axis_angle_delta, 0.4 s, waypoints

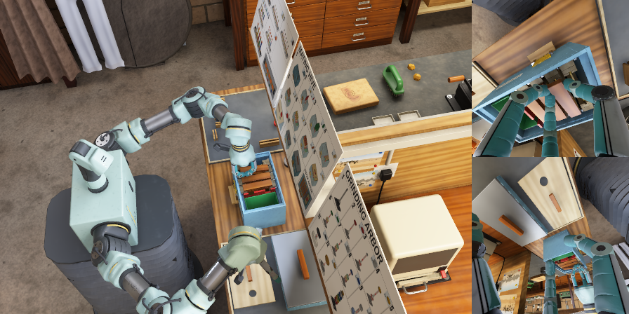R 484 -322 229, 13 34 -93, -50 84 23, 101, tips 0 -109 130, 29 16 146, -29 17 147. L 514 29 140, 3 -2 -100, -3 100 -2, 16, tips 0 32 147, 7 -4 147, -6 -4 147. Base. Camera 414 -936 1527, 5 60 -80, 98 -16 -7

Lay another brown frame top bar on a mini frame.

right position: 0.0 0.0 0.0; rotation: -0.19 0.92 0.35 0.3; gripper: 10.1; thumb: 0.0 0.0 0.0; index: 0.0 0.0 0.0; middle: 0.0 0.0 0.0
left position: 0.3 -0.2 -0.1; rotation: 0.06 0.05 1.00 1.1; gripper: 0.1; thumb: 0.0 -1.2 -0.4; index: -0.6 0.8 -0.5; middle: 0.5 0.7 -0.4
base: 0.0 0.0 0.0
